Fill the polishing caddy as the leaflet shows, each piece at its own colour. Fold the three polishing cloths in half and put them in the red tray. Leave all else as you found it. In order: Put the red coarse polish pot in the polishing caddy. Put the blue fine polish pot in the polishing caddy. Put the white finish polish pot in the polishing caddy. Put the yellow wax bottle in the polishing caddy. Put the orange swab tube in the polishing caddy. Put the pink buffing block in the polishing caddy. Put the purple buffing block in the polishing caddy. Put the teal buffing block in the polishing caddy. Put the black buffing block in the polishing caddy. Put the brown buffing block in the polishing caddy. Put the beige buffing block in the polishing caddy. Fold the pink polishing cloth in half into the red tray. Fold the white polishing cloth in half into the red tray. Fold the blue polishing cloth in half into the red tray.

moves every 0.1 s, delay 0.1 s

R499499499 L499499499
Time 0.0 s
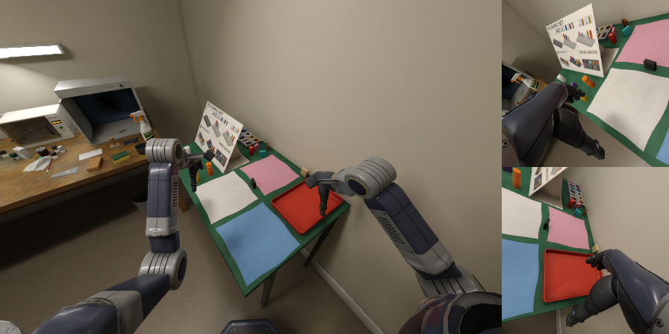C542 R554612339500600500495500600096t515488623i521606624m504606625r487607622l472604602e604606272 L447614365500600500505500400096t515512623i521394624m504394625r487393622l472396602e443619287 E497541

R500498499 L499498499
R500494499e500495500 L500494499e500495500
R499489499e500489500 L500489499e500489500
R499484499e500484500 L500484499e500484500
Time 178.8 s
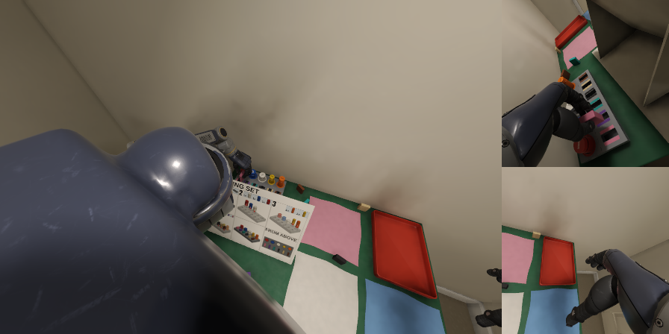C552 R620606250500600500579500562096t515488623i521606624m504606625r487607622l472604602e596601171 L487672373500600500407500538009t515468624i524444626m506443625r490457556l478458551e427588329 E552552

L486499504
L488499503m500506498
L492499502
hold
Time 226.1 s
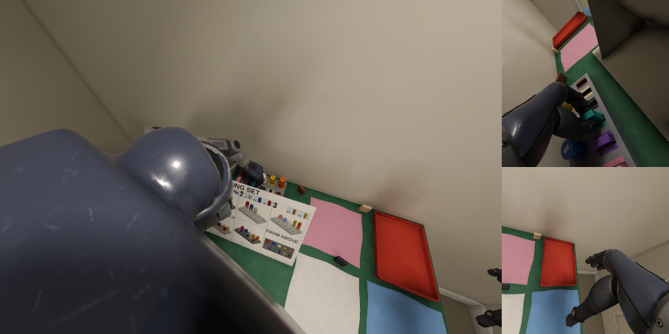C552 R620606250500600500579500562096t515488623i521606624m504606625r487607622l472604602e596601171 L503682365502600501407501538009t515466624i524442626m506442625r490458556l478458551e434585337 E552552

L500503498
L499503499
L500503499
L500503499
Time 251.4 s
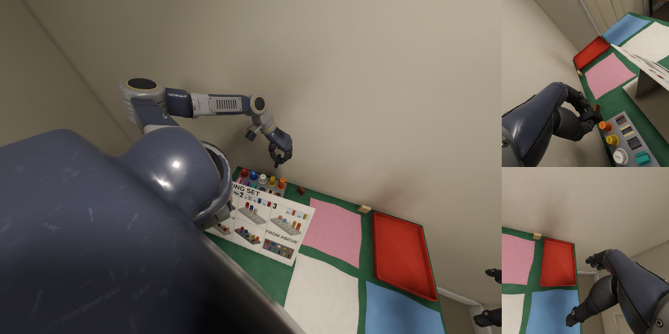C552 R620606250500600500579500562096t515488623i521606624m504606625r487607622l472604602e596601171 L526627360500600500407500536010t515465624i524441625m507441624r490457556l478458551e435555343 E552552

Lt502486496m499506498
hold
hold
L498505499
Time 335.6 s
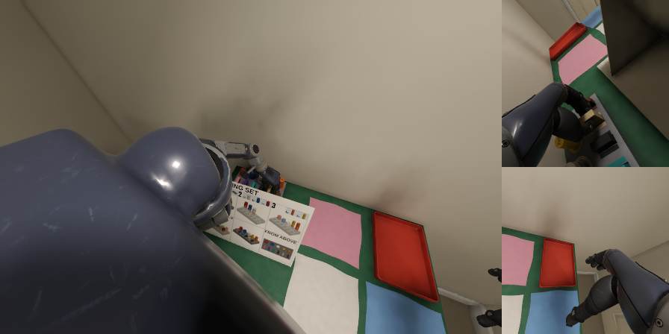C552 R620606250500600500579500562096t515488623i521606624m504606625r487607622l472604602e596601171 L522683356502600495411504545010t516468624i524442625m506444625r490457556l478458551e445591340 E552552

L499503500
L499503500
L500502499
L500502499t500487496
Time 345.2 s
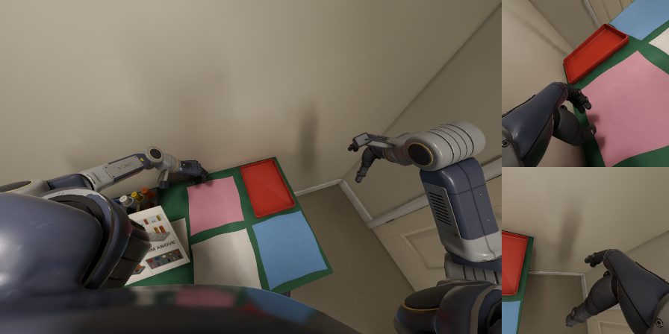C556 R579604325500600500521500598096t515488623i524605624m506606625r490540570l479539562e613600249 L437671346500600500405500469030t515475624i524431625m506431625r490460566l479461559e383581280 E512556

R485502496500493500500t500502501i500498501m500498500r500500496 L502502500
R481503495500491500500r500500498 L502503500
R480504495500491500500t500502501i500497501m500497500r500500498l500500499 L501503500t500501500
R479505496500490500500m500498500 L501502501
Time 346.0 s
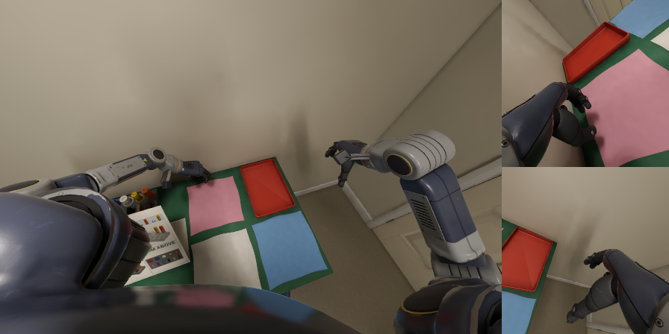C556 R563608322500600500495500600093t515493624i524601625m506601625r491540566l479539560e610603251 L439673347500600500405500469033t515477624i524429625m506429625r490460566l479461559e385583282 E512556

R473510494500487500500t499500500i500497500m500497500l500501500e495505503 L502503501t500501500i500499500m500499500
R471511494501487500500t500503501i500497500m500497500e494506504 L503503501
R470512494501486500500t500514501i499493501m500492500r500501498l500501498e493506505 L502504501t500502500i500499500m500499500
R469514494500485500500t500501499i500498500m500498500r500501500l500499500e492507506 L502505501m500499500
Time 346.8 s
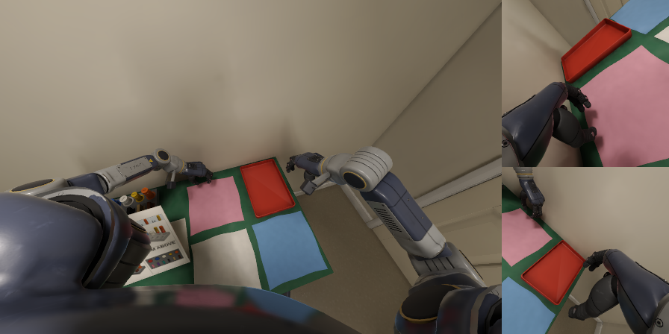C556 R536620318500600500453500588080t515499625i523593625m506594625r491541566l479539559e604607255 L440678349500600500405500469037t515479624i524427625m506427625r490460566l479461559e387586284 E512556

R463521493500483500500t500504500i500496500m500496500r499500500l500501500 L503505502t501502500m500498500
R463522494500482501500t500500499 L503505502
R462523494501482501500t500500499i500499500m500498500r500500501 L503506502i500499500
R461523493501482500500t500498499i500498500m500499500r500500501 L503506502
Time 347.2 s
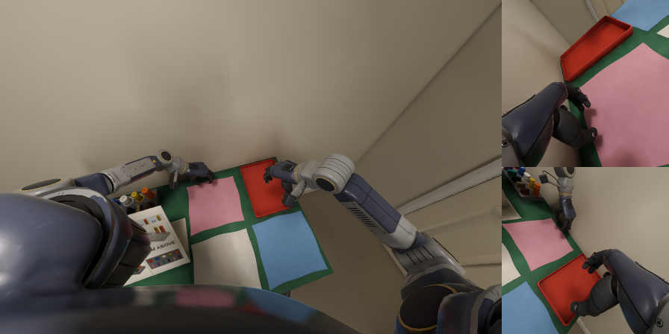C556 R517631316500600500428500570066t515507625i523589625m506587625r490541566l478539559e598610261 L442681350500600500405500470041t515481624i524426625m506425626r490460566l479461559e389588286 E512556

R461524493500482500500t500506500i500496500m500496500r501500500e487500518 L503505501t500501501i500498500m500499500
R462524494500482501500t501518499i500489500m500491499r500500498l501500498e486499519 L503505501
R463524494500482501500t500501500i501500500m500499500r500499500l501500500 L504506501t500502500m500498500
R462525494500483501500t500497500i500499500m500501500r500500501 L503505502m500499500
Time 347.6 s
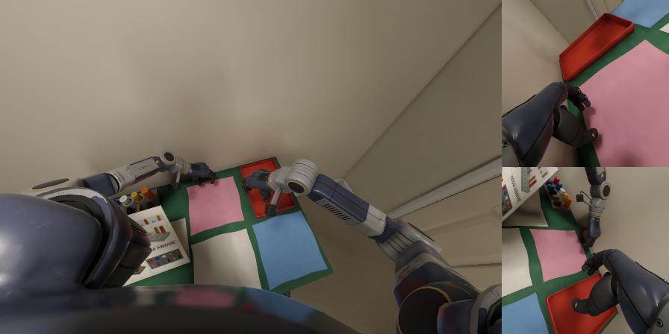C556 R502641314501600500414501550049t516517624i523581626m506580625r490541565l479540558e593610268 L443683351500600500405500469043t515482625i524424625m506424626r490460566l479461559e390590287 E512556

R461526495501483501500t499493500m500503501 L503504502i500499500m500499500
R461527495501484501500 L503505501
R462528495500485501500t500501500i500498500m500499500 L503505501t500501500m500499500
R464528496500485501500 L503504501
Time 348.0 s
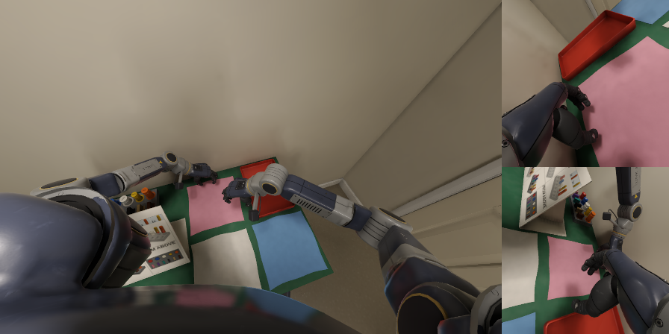C556 R483655311501600500403501524056t515512624i524583626m506583625r490540566l479540559e580611278 L444686352500600500405500470045t515483624i524423625m506423626r490460566l479461559e393592289 E512556

R466528497500486501500t500501500i500498500m500498500e471496518 L503504501t500501500i500499500m500499500
R470528497501487501500t500505500m500498500r500500499e472496515 L503504501
R474527497501488501500t500501500i500499500r500499500 L503503501t500501500i500499500m500499500
R478526497500489501500t500506500i500497500m500498500r500500499 L503503500
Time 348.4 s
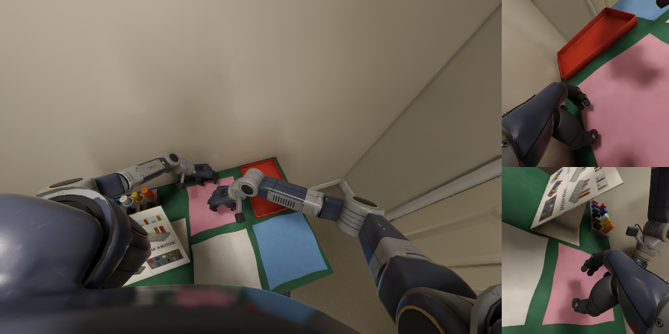C556 R469668310501600500400501503051t515515625i524581626m506581625r490540566l479539559e567609285 L445688353500600500405500470047t515484624i524422625m506422626r490460566l479461559e395594290 E512556

R481525496500489501500t500499500i500500499m501500500r500500501 L502503500t500501500i500499500m500499500
R485524496501490501500t500499500i500499500m500499500 L502503500
R489524496501491501500t500498500 L502502500t500501500
R492524497500492500500 L503502501
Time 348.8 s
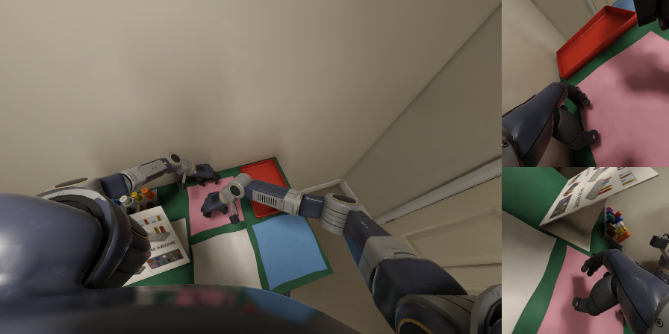C556 R462678309500600500401500489050t515515625i524580625m506580625r490540566l479540559e559610286 L446690353500600500405500469048t515485624i524422625m506421626r490460566l479461559e396595290 E512556

R494524497500494500500 L503502501t500501500i499499500m500499500
R495524497500495501500 L502502500
R496524497500496501500r500500499 L501502500i500499500
R498515498501497500500
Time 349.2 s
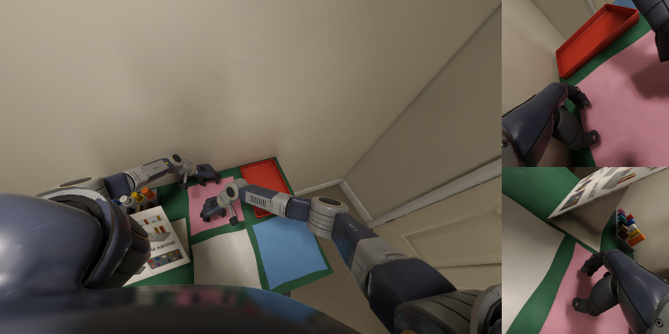C556 R459690308500600500402500479050t515514625i524579626m506579625r490540567l479540559e548612284 L447691354500600500405500470050t515486624i523421625m506420626r490460566l479461559e397596291 E512556

R500505498
hold
hold
L501499499
R501499499
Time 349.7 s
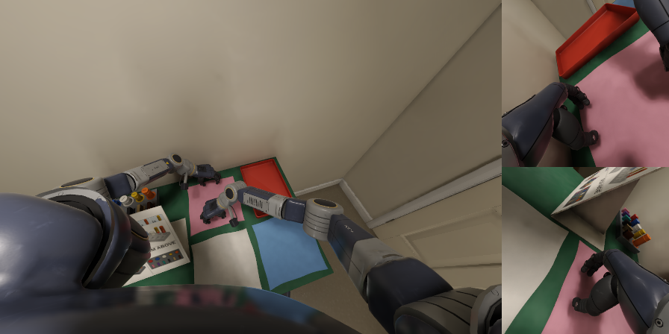C556 R459692308500600500402500478050t515514625i524579626m506579625r490540566l479539559e547612284 L447691354500600500405500469050t515486624i524421625m506420626r490460566l479461559e397596291 E512556

L502499499
R501498499
hold
hold
hold
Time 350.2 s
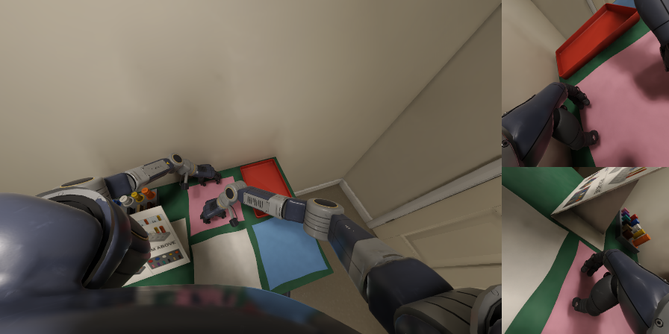C556 R459691308500600500402500478050t515514625i524579626m506579625r490540566l479539559e547612284 L447691354500600500405500469050t515486624i524421625m506420626r490460566l479461559e397596291 E512556

R501500498 L501500499
R501503498499500501500 L501503499500500499500
R501505499 L501506498
R501505499500500502500 L500506498501500499500
L500505499501500499500
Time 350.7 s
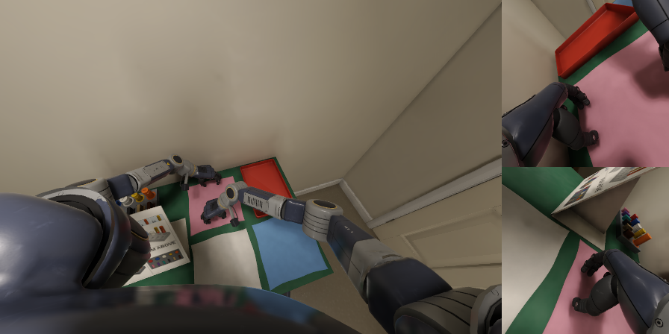C556 R459693308499600499402499478050t515514625i524579626m506579625r490540566l479539559e547613283 L447693354501600500405501470050t515486624i524421625m506420626r490460566l479461559e398597291 E512556

L501504499
R501500499 L501503499
L501503499
R501501499
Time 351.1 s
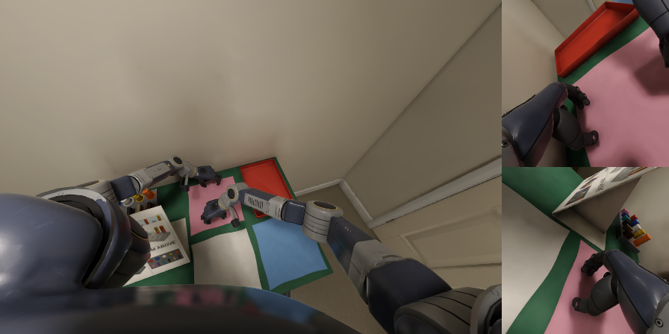C556 R459694308498600500402498478050t515514625i524579626m506579625r490540566l479539559e547613283 L447695355502600501405502469051t515486624i524421625m506421625r490460566l479461559e399599291 E512556

R500501500
R500501500
R500501500 Lt500499501m500499500
hold
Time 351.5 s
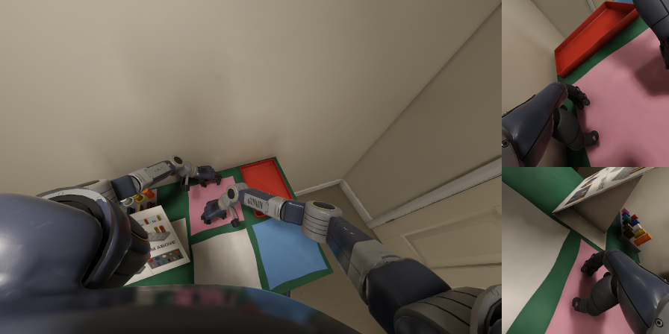C556 R459695308498600500402498478050t515514625i524579626m506579625r490540566l479539559e546613283 L447695355501600501405502469051t515487624i524421625m506421625r490460566l479461559e399599291 E512556

R501501499
R501502499
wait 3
L500502498
Rt500503500i500498500m500498500 Lt500497500i500502500m500503500
R501502499t500508499i500496499m500497499 Lt501489499i499505500m500505499
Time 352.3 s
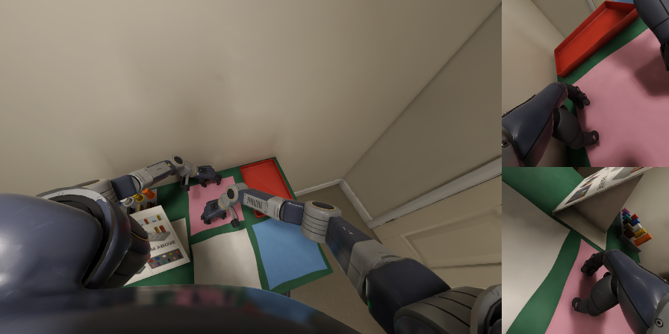C556 R459695309498600500402498478051t515514624i524579626m506579625r490540566l479539559e545613283 L447695355501600501405501469051t515486625i524421625m506420625r490460566l479461559e399599292 E512556

Rt500503500i500498500m500498500 Lt502476495i499512498m500511497r500500497l501499498
Rt500511499i500496499m500496499r500500499 Lt503468492i499515497m499514496
Rt499500500i500498500m500499500r499500500 L502502499t500502500i500499500m500500501r500500501l500500501
Rt500508499i500497500m500498500 Lt499514503r500500502l500500502
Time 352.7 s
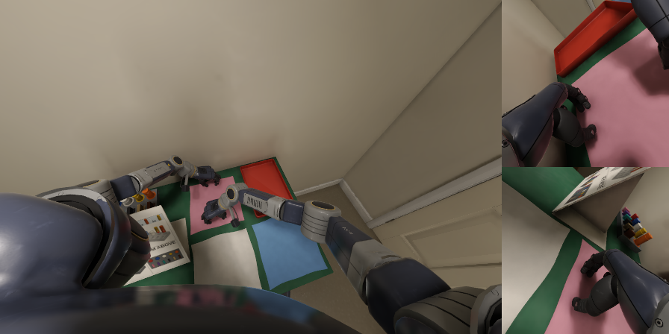C556 R459695309499600500402499478046t516515624i524575625m506576625r490540565l479539559e546613283 L447695355502600501405502470015t517463620i523433623m506433622r490460563l479460558e400599291 E512556

R501501498t501522496i499492499m500492498r500500498l500500498 L500501499i501490503
Rt499503500i500500501m501500500r500500501l500499500 Lt499512502i501493502m500496501
R500501498t500513498i500494499m500494499r500500499l500500499 Lt499508502i501500501m500500501
Rt499494502i501502501m500501502r500500501l500500501 Li500501500
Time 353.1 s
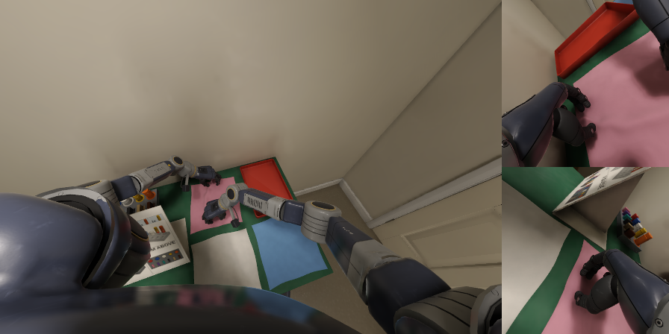C556 R459695308498600500402498478030t516526623i523570625m506572624r490540565l479539559e545613282 L447695355502600501405502469033t516474623i524426626m506426625r490460566l479461560e399599291 E512556

R501502499t499498501i501499500m500499501 Lt499503501i500504500m500503500
Rt500502500i500499500m500500501 Lt500497500i500504499m500503499
Rt501517495i499490498m500492497r500501498l500500498 Lt501485496i499510498m500508497r500499498l500500498
Rt502528490i498485496m499486495r500500497l501500497 Lt502475492i498514496m500512496r500500497
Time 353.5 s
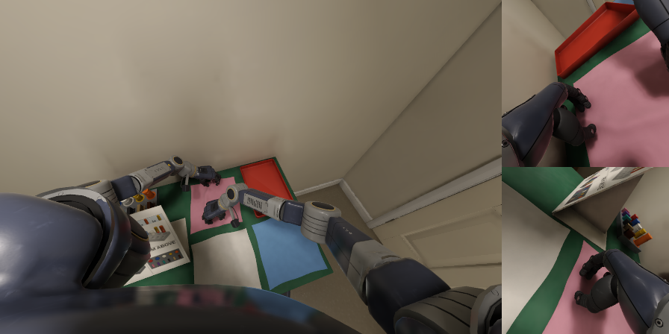C556 R458695309498600500402498478029t516526623i524569625m506571625r490540566l478539559e545613283 L447695355502600501405502469030t515473624i524429625m506429625r490460566l479461560e399599291 E512556

R500501499t503529490i498486496m500487495 L500502499t502474491i498513497m499512496l501500497
Rt502518493i499489497m500490497r500500497l501501498 Lt502477490i499514496m499511496r500500497
R501500499t498478508i502510504m501508505r500500502l500500502 L499501498t501492497i500509498m500506499r500500497l501499498
R501499498i502512504r500500502 L501499498500500500500t500496500i500507499m500504500l500500498
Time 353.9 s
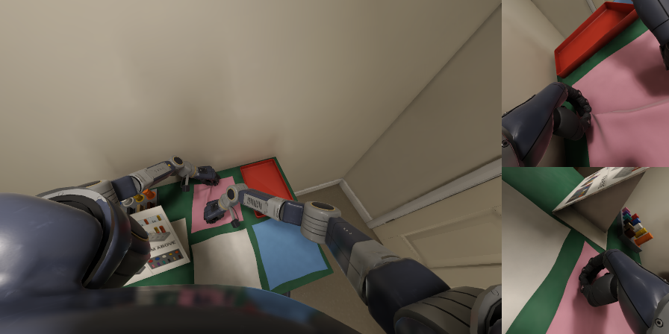C556 R459695308498600500402498478000t517550616i522558622m506557620r490540562l479540556e546613282 L448695354502600501405502469000t517453618i522438623m506439622r490460562l479461557e400599291 E512556

Ri502514504r500501503l500500502 L501499498m500505499r500500497l500500498
Rt499490502i501513502m500504501r500500502l500500502 Lt500494498i499508498m500506498l500500498
Rt500493501i501510501 Lt500491497i499509498m500507498r500499497l500499498
Rt500493501i501510501m500502500 Ll500499498
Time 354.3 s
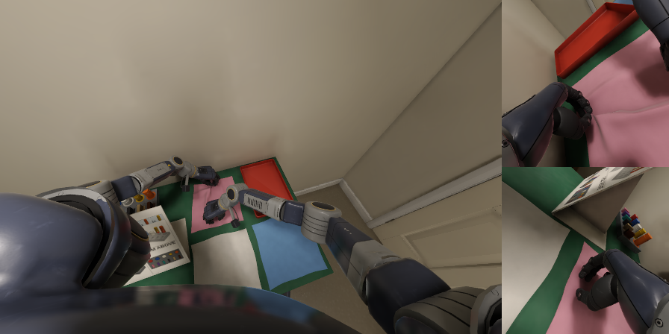C556 R459695308498600500402498478021t515531623i524567625m507566625r490540565l479539559e546614282 L448695354503600500405503469000t517454620i523441624m506441623r491460559l479460554e400600291 E512556

Rt500493501m500501500 Lt500493498i499506498m500505499l500499498
Rt500496501i500503500 L500500499t500491497i499507498m500506499r499499499
Rt500506499i499495499m500495499r500500499l500500499 L500501499t502480490i498513495m499512495r499498499
Rt501517496i499489498m499491497r500500497l500500497 Lt503476486i498514494m499514493
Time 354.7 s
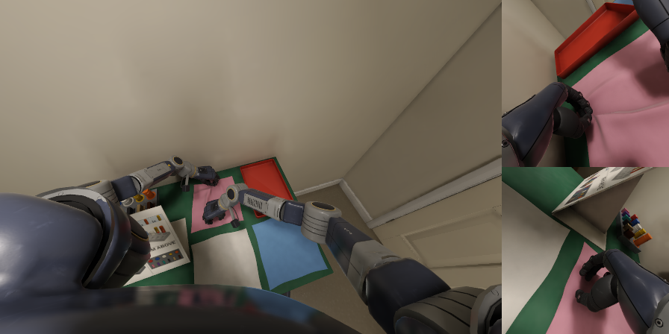C556 R458695308498600500402498478026t515529624i524571626m507568625r490540566l479539560e546614282 L447695354502600500405502470000t517453620i523444623m506443623r490459557l478459552e400599291 E512556

Rt503528490i498483496m499486495l501500497 L501502499t503475485i497515493m499514492
Rt503526490i498485496m499489495r500500497 Lr500499499l500499499
R501501500t499485504i501504501m501507503r500500502l500500502 Lt503475485i497516493m498514493
R501501500t498481507i501507502m501507504r500500503
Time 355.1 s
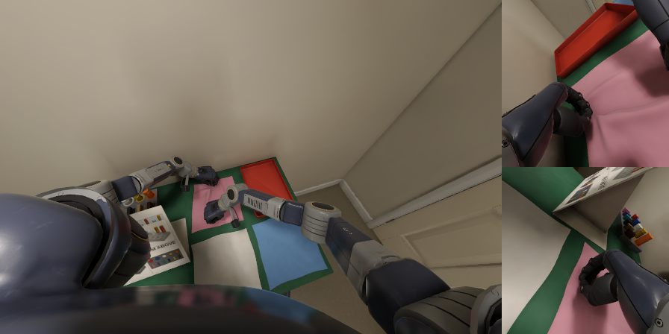C556 R459695308498600500402498478000t517550617i522558623m505555621r490540563l479539557e546614282 L448695355503600500405503470000t516451620i521444624m507445623r490457556l478458551e400600291 E512556

R501501500i502506503m501507504r500500502l500500502
Rt499495502i501502502m500500501r500500501 Lt504475485i497517493m499513493
Rt500502500i500501500m500498499
Rt501516495i499494498m499491497r500501498l500500498
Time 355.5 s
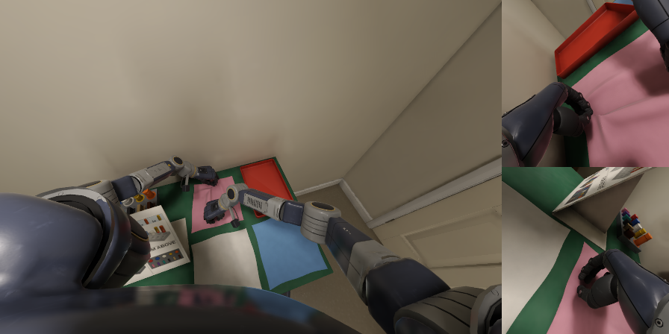C556 R458695308498600500402498478009t516536623i523560625m506561625r490540565l479539559e545614282 L448695355503600500405503470000t516450620i522445624m505446623r490457556l478458551e400600291 E512556

Rt503525490i498490496m499487495r500500497 Li500518492m501513493
R501501499t503526488i498488496m499488495l501500497
Rt503521489i498487495m500490495r500500497l501501498 L500502501
R501501500t502516491m500492496r500500497l501501498
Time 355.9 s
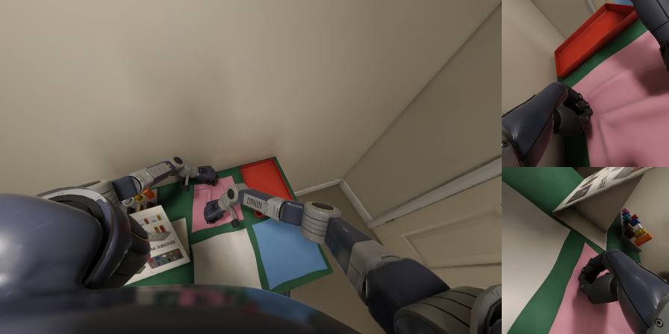C556 R459695308498600500402498478000t517551618i523558624m505552621r490540563l479539556e546614282 L448695355503600500405503470000t515444617i524447624m503454620r490457556l478458551e400600291 E512556

R501499499t498484506i501500502m501507504r500500504l500499504 L501498499t505486491m501503498
Rt499494503i500500501m500502502r500500504l500499503 Li497511495m501502500
Rt500507497i499493497m499496499r500501501l500500501 Lt505488492
Rt503525487i498487494m499487493r500500497l500500497 Lm501503499
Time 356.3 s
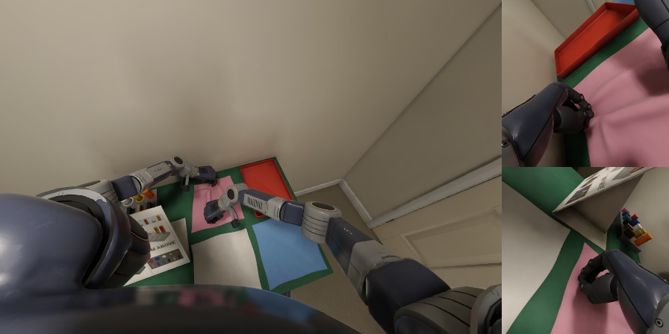C556 R459695308498600500402498478000t516544622i523557625m506554624r490540565l479539559e546614282 L448695355502600500405502470000t517437614i525452622m505457618r490457556l478458551e400599291 E512556

Ri498488495m499488494l501500497 Lt502488492m500504497
Rt499488504i501502502m500506503r499500502l500500502 Lt501487492i494510496
R501498498t498486504i501502502m500507503r500500502 L501498499m499504498
R501496498i501503502m501507503r500500502 L501496499t503491494
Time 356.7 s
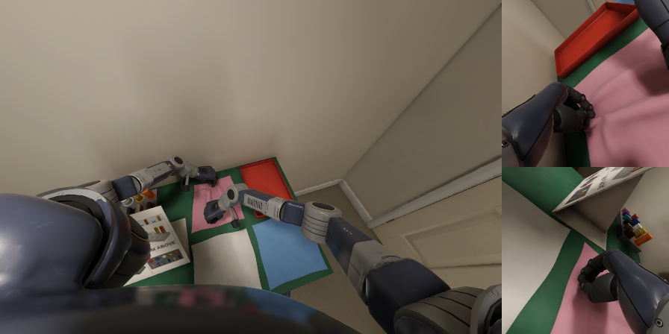C556 R459695308498600500402498478000t517546622i523556625m506552623r490540564l479539557e546614282 L448695354502600500405502470000t516433612i524455621m505459617r490457556l478458551e400599291 E512556

R500494499r500500502 L501494499t503492495
R500492499t500494501i500504500m500505500 L500493499t502492495i495511495
R501492499 L500493499
R501493499t500496500i499503499 L501493499t501491494m500502499
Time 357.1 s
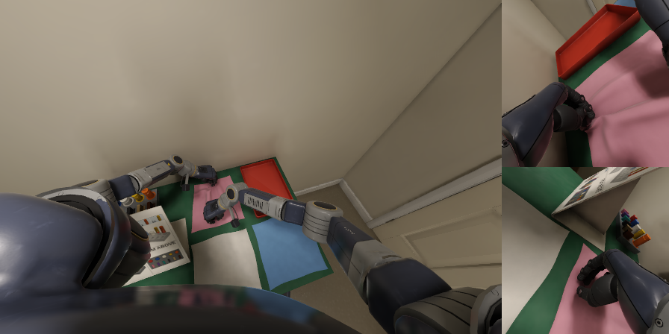C556 R459692308498600500402498478011t515534624i524560626m507560625r490540566l479540559e548613282 L448693355502600500405502469000t519433612i525454623m505459617r490457556l478458551e398598291 E512556

R501495499t500496500i500504500m500504500 L501493498m500503499
R501496499t500496500m500504500 L501493498t501491494
Rt500495500i500505500m500505500 L501493499
L500494499t502498499i496505497m500499501r500499498l500499498
